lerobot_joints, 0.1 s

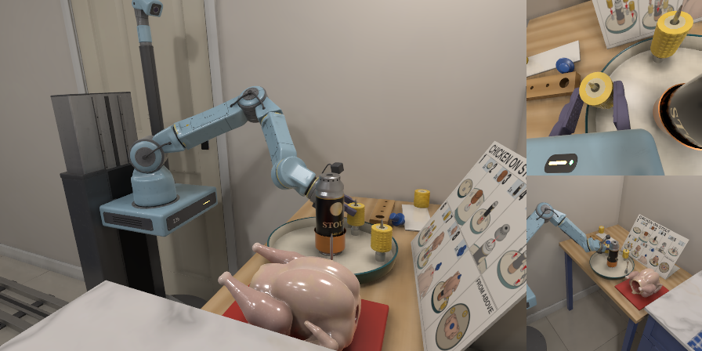R joints -31 66 -55 100 138 53 52, 759 -28 81, 88 -1 -47, -1 -100 0, 43. Torso joints 471. Base. Camera 899 -835 401, -42 87 -26, 91 42 -5
{"j1.pos": -31.3, "j2.pos": 65.7, "j3.pos": -54.9, "j4.pos": 100.2, "j5.pos": 138.3, "j6.pos": 52.8, "j7.pos": 51.5, "grip.pos": 60, "t1.pos": 471.0, "forward.pos": 0.0, "left.pos": 0.0, "turn_left.pos": 0.0}

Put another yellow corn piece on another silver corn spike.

{"j1.pos": -31.4, "j2.pos": 66.2, "j3.pos": -55.1, "j4.pos": 100.2, "j5.pos": 138.5, "j6.pos": 53.2, "j7.pos": 51.5, "grip.pos": 52, "t1.pos": 470.5, "forward.pos": 0.0, "left.pos": 0.0, "turn_left.pos": 0.0}
